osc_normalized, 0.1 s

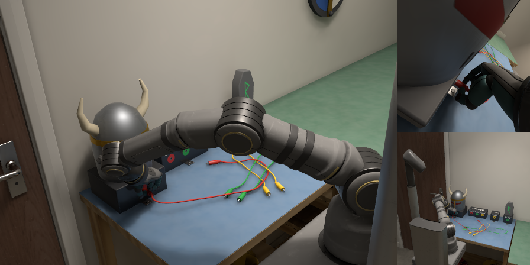R 553 174 31, 25 -1 -97, 0 -100 1, 1, tips 14 29 90, 15 48 92, 5 37 53. Base. Camera -240 670 655, 68 -59 -44, -68 -73 -7

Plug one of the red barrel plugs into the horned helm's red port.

[0.010, -0.001, -0.001, 0.002, -0.006, -0.002, 1.00, 0.000, 0.000, 0.000, 0.000, 0.000, 0.000, 0.000, 0.000, 0.000, 0.000, 0.000, 0.000]
